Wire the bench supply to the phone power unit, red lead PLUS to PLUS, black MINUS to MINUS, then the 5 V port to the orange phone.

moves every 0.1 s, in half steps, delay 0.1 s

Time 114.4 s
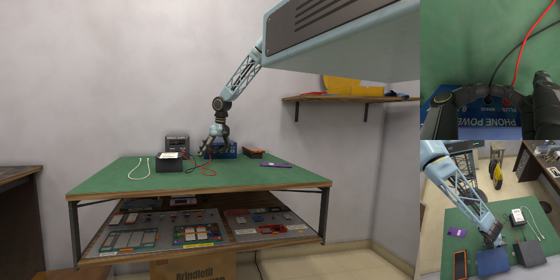C507 R508554518492598516402496480000t500486659i530602674m500508661r470598675e573409445

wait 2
Rt500514490i500508495m500477484r500501499
Rt500505494m500490491r500512493
Rt500495498i500515489m500506497r500521487
Rt500491499i500519485m500512499r500521486
Rt500490500m500514500r500514489
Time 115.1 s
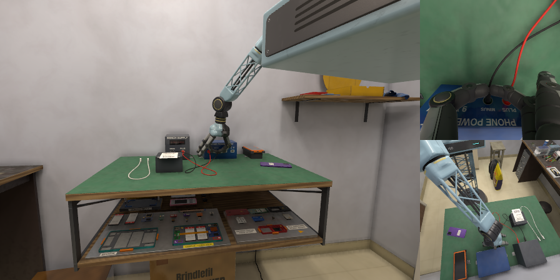C507 R508554518492598516402496480000t500485658i530608670m500509660r470608670e573409445

Ri500514488m500510501r500506494
Rt500497500i500509492m500504500
Ri500503497
Ri500503497m500499500
Ri500503497
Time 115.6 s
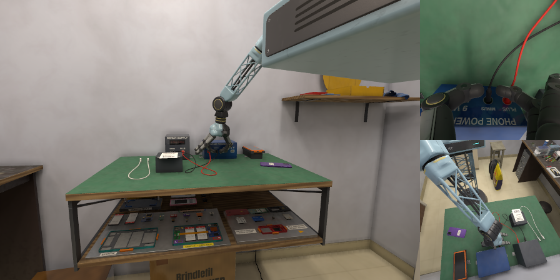C507 R509554518492598516402496480021t500477658i530621660m500521660r470617663e573408445

R500494498i500503497
R502482492i500503497
R499466484500502500500
R495454474502506502500i500507494
R486452458503516505500e494434478
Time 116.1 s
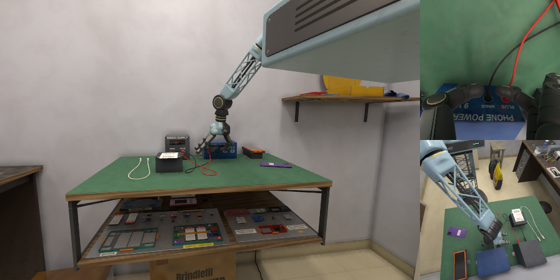C507 R509549516492598516402495481020t500477658i530617664m500520660r470617663e573401443

R480456442504526509500e476420470
R470464432506532511500e451416463
R465468427506536511500
R465472427506536511500
R468472432506534509500
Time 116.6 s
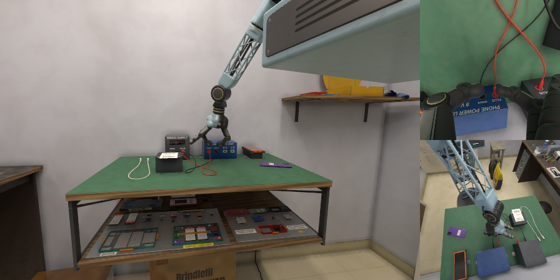C507 R503540502489597523401488503020t500477658i530624658m500520660r470617663e564384435

R468474438504534511500e409440440
R463476443502536511500e413452440
R463480451499538512500
R459484461497538512500
R459490471496538511500
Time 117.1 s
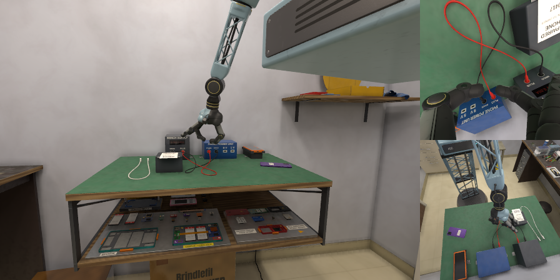C507 R493533486487594531410476537020t500477658i530624658m500520660r470617663e536368417

R459492481495536513500
R460492485495536515500
R460492487493536515500
R460494487493536513500
R462496488493536513500
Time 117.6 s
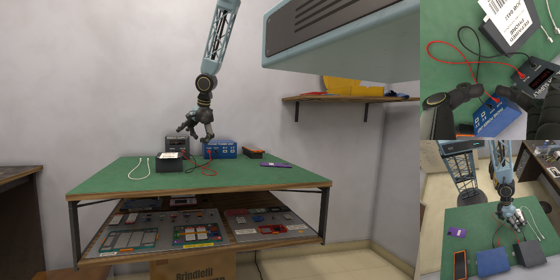C507 R483531482486594531429469563020t500477658i530624658m500520660r470617663e530367413

R462496488493536515500
R462494488495536515500
R461494490495536515500
R460494487493536515500
R464494488493536515500
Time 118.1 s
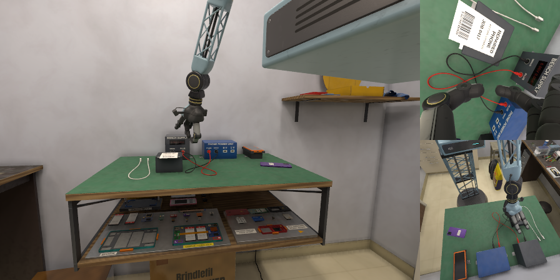C507 R471530478484594530462466586020t500477658i530624658m500520660r470617663e522367409

R466494489493536515500
R462494488495534513500
R459494489495536513500
R459494489493536515500
R459494489493536515500
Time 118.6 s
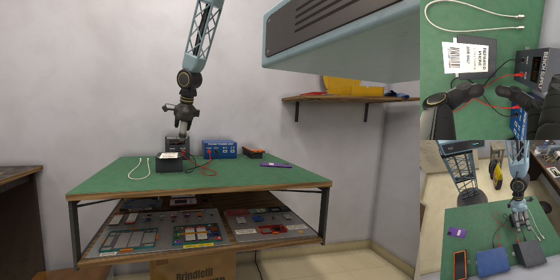C507 R462528476482593531496468595020t500477658i530624658m500520660r470617663e515368404

R461496490495536515500
R455496492495536513500
R452498496495536513500
R451502502495536513500
R447506507496536511500
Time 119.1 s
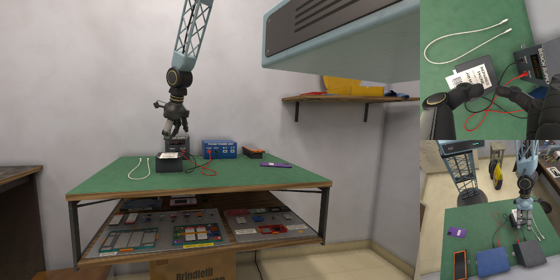C507 R451528474480593531528475593020t500477658i530624658m500520660r470617663e508369399

R444510513496538511500
R441512516496538511500e454540484
R443514518496538509500
R442514520496538509500
R442514520496538509500
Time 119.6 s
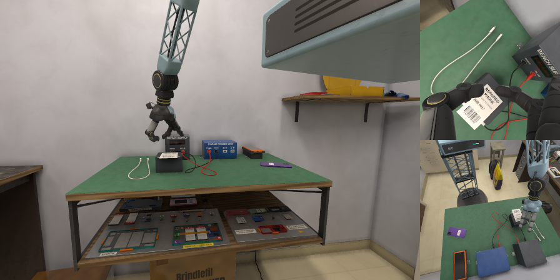C507 R436531478483593534563484576020t500477658i530624658m500520660r470617663e494381393

R442514520496538509500
R442514520496538511500
R440518520498538510500
R440524524498538510500
R438536523499536506500
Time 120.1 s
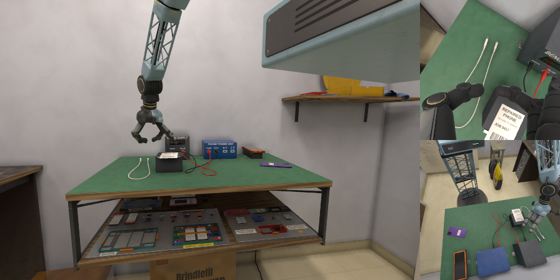C507 R420535484487593535586493550020t500477658i530624658m500520660r470617663e482398388

R441554526500532502500e468612505
R448564524502526500500e480616518
R465554521502518498500
R479538514502510498500
R488522508
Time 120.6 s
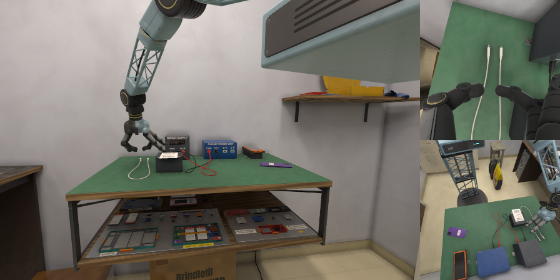C507 R408547489495593537596494529020t500477658i530624658m500520660r470617663e477421390

R495514505502502500500
hold
hold
R500498500
hold
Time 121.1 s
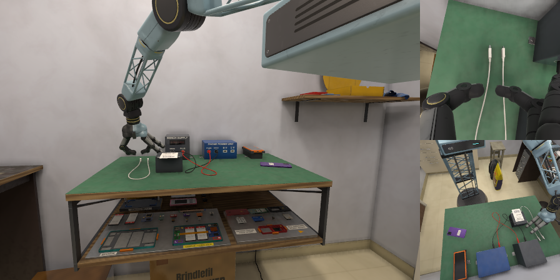C507 R407551490497593538596493526020t500477658i530624658m500520660r470617663e476427390

R499504504
R498518510
R499534516500502500500
R498550520
R496552520500502500500
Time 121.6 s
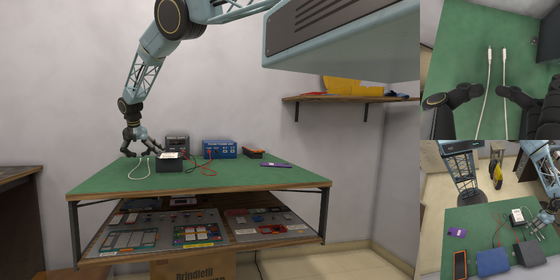C507 R406557493497593538596493525020t500477658i530624658m500520660r470617663e478437393

R497544512
R499530506
R500518502502500502500
R500512500
R500508500r500506495
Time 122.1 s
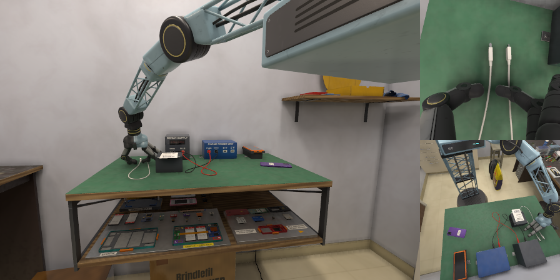C507 R406564495497593538597493525020t500477658i530624658m500520660r470618663e479447395

Rr500506495
Rr500506495
R502504500r500505496
Rt500501501
Rr500501499
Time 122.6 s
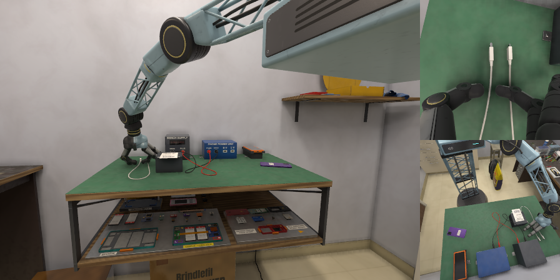C507 R405565495497592538597493525020t500477657i530624658m500520660r470625657e479447395

Rt500502501m500498501
Rt500504500m500495500
Rt500504500m500495500
Rt500504501m500495500
Rt500503501m500495500
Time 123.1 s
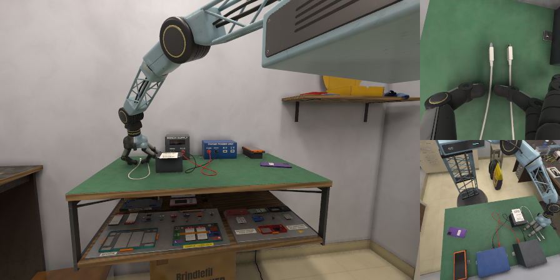C507 R405565495497592538597494525011t500481657i530624658m500516660r470625657e479447395

Rt500503500m500495500
Rt500503500m500495500
Rt500504500m500495500
Rm500495500
Rt500504501m500495500
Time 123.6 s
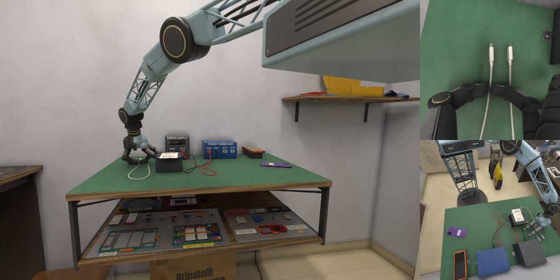C507 R405565495497592538597494525001t500485657i530624658m500509660r470625657e479447395

Rt500504500m500495500
Rt500504500m500495500
Rt500505500
Rt500502499m500495497r500499501
Rt500505497i500497502m500491495r500495504
R504502501t500507495i500493506m500488492r500493506
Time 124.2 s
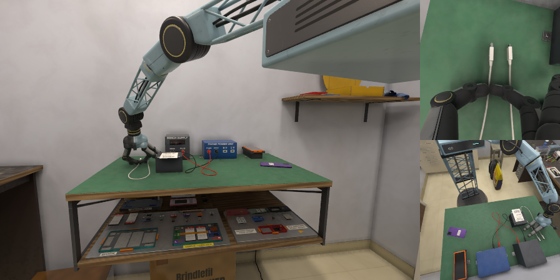C507 R405565495497592538597493525000t500487659i530624658m500507662r470625657e479447395

R505496497t500507496i500490508r500493506
R503488495i500492506r500492506
R502476490i500494504r500492506
R504474491t500506496i500497502m500489493r500492506
R504476493t500504497m500492495r500492505
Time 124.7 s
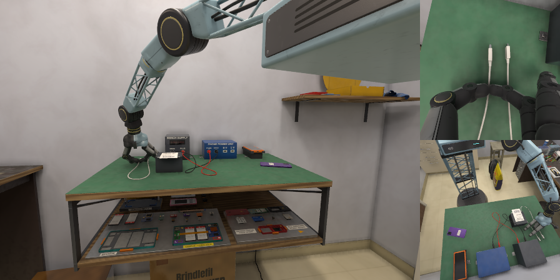C507 R406561493497592538597493525000t500487658i530606671m500506661r470613666e478440393

R503484495t500504498i500503498m500493496r500492505
Ri500505497r500494504
Ri500506496r500494503
Rr500496502
Ri500503498r500498501
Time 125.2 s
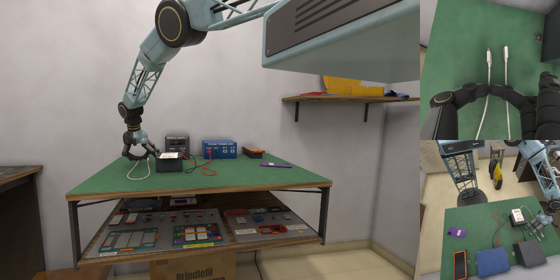C507 R406559493497592538597493525000t500487658i530610669m500507662r470603672e477437393

hold
R497492493500492500500
R493482486500482500500
R489468477498472500500r500499500
R486460470498466500500t500505497i500499500m500492495r500497501
R486458468498462500500i500498501m500491494r500496502
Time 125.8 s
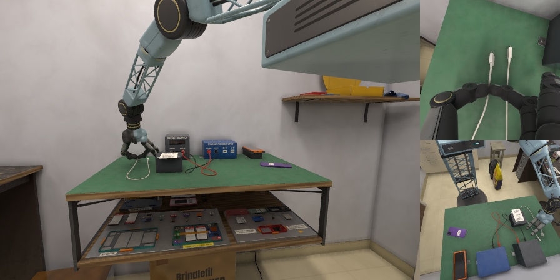C507 R405556490493593537593493536000t500487658i530612668m500507662r470603673e477431392

R487460466498460498500t500506497i500498501m500490494r500495503
R487464465498460498500t500507496i500494504m500489493r500495502
R486468462498460498500i500493504m500488493r500496502
R486474458501460496500
R489480457501462494500
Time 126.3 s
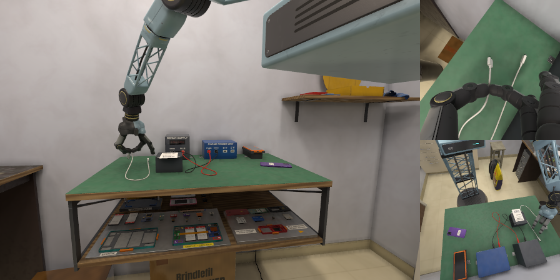C507 R400545480481593531572492569000t500487658i530604672m500506661r470596676e481411394

R489486455504462493500i500496502r500499500
R491492455504462491500i500496502
R490496453506462491500i500496502r500499500
R492500451506462489500i500497501
R492500451506462489500i500497501
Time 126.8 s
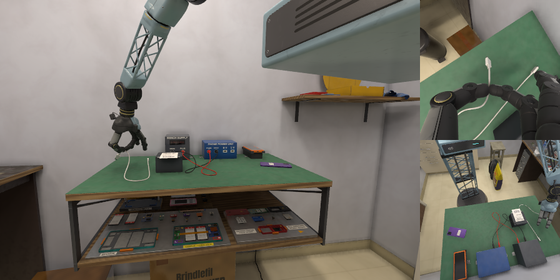C507 R397543468478593528543484589000t500487658i530599675m500506662r470594676e482404391

R492498451506464489500i500497501
R490498451506464491500i500497501
R490500451508462491500
R492500453508462490500
R492500451506462489500
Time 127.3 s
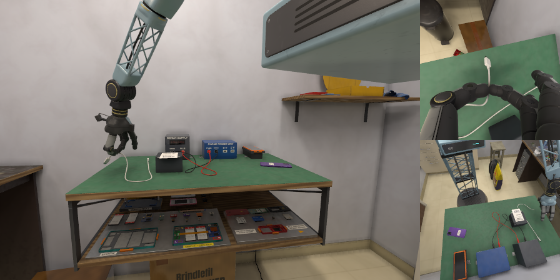C507 R395543455477593527509475596000t500487658i530595676m500506662r470594676e481399388

R492500449506464489500e500486492
R494500452508464490500
R494500450508462490500
R497502448506462489500
R499506449507464487500
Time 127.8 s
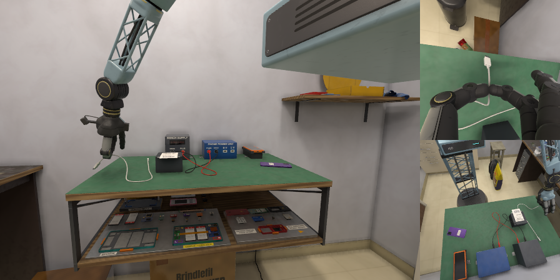C507 R393543442477594526474469591000t500487658i530594676m500506662r470594676e480395384

R503508449509464488500
R505510450509464486500
R508512451509464486500
R510512453509466486500
R510512451511466486500
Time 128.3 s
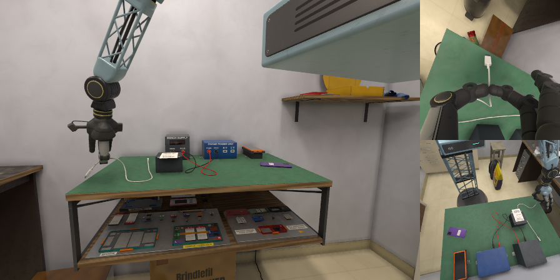C507 R394546429480594526442467575000t500487658i530594676m500506662r470594676e477393377

R510512451511464486500
R512514452512464484500
R512514453510466484500
R510514451510466484500
R512514452512466484500
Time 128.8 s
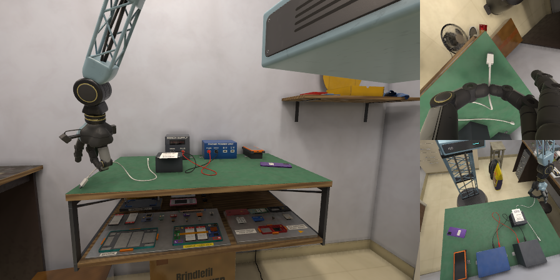C507 R396549418483594529420470552000t500487658i530594676m500506662r470594676e474392369

R514516446512466484500
R515520440511464486500e484500452
R516524436512466484500
R519530432512470484500
R520534427510474484500
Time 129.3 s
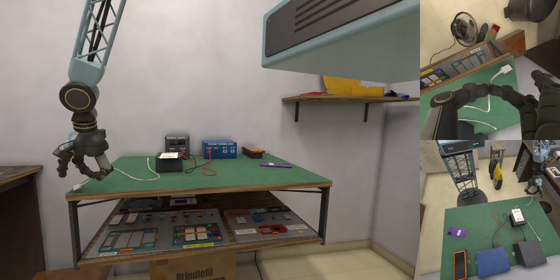C507 R400554402487593534404480518000t500487658i530594676m500506662r470594676e468393353

R519540432509480488500t500505497m500491494
R515542448508486491500t500504498i500501500m500493496r500501500
R509536467505492497500i500504498r500504498
R503526484i500505498r500505498
R503516497i500505497r500505497
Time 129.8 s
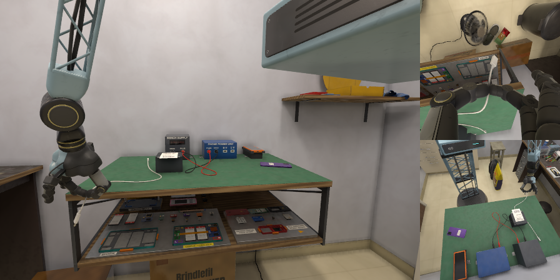C507 R404563389489592538401487503000t500487659i530596676m500506662r470596676e463398340

R502510498i500504498r500504498
Ri500503498r500503499
Rr500502499
hold
Ri500501500r500501500
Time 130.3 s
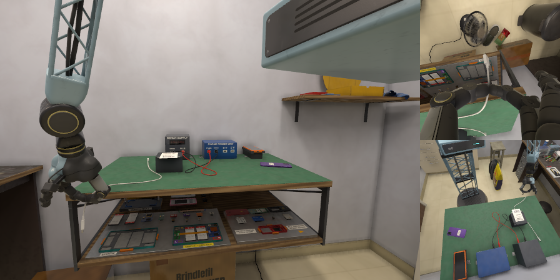C507 R404566388489592538401487503000t500487659i530601673m500506662r470602673e462400339

R500500500
hold
Rt500503498i500502499m500495496r500501499
Rt500497499i500510494m500503498r500509494
Rt500490499i500516489m500514498r500515490
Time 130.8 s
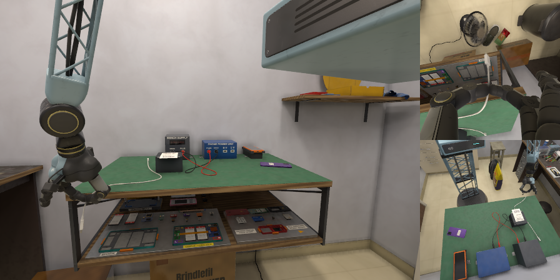C507 R404566388489592538401487503000t500487659i530603672m500506662r470603673e462400339

Rt500487500i500518488m500517499r500516489
Ri500514489m500515500r500514489
Rt500493500
hold
hold
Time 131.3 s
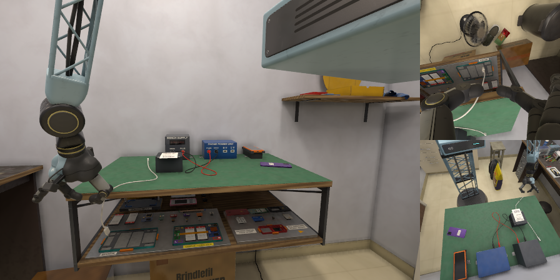C507 R404566388489592538401487503025t500475658i530623658m500523660r470622659e462400339

Rr500501499
hold
hold
hold
hold
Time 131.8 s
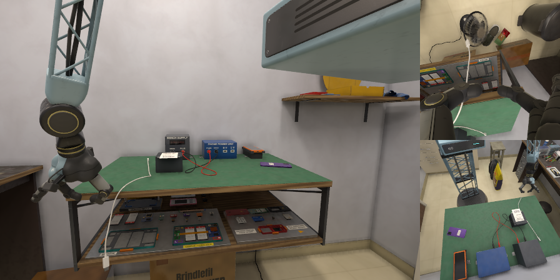C507 R404566388489592538401487503028t500473658i530624657m500525660r470624657e462400339

hold
R500498498
R501494496
R502490492
R503488488
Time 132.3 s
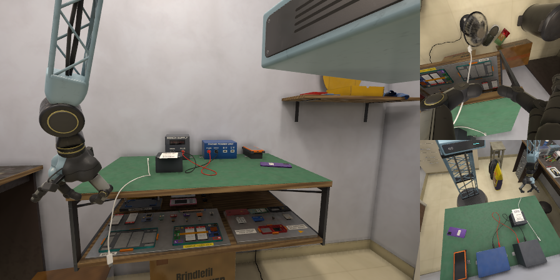C507 R404565388489592538401487503028t500473658i530624657m500525660r470625657e463399338

R503486484
R503484484
R505486487
R502490490
R501492494
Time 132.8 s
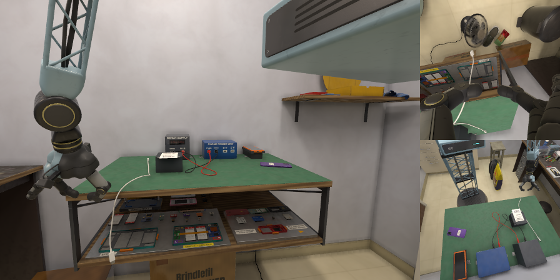C507 R405562384489592538401487503028t500473658i530624657m500525660r470625657e463396336

R501494496
hold
hold
hold
hold
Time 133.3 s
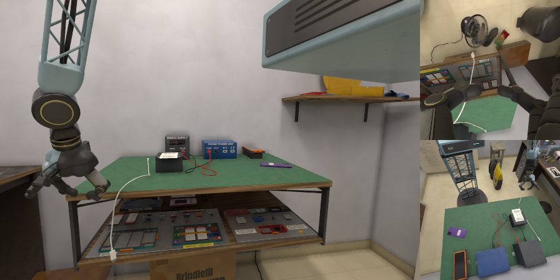C507 R405561383489592538401487503028t500473658i530624657m500525660r470625657e464395335

hold
hold
hold
hold
hold
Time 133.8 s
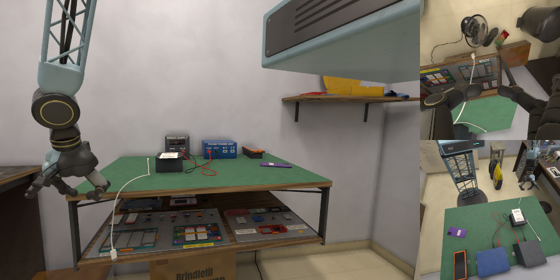C507 R405561383489592538401487503028t500473658i530624657m500525660r470625657e464395335

hold
hold
hold
hold
R503498495496506507500
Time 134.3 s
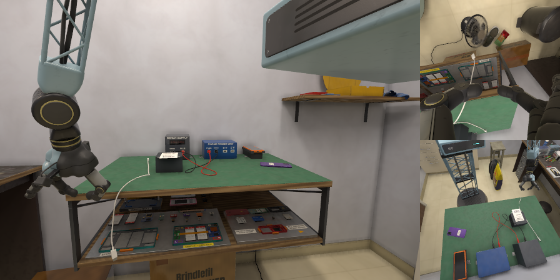C507 R405561383489592538401487503028t500473658i530624657m500525660r470625657e464395335

R506496489495514513500
R510492484492522519500
R510492482491526523500
R512492482491528525500
R512492480491530525500
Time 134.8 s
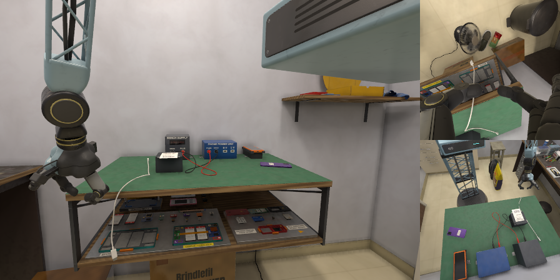C507 R406560380481592535406473521028t500473658i530624657m500525660r470625657e464393327

R512492480489530524500
R512492482488528526500
R512492484490528527500
R510492482491530525500
R510494482491530525500
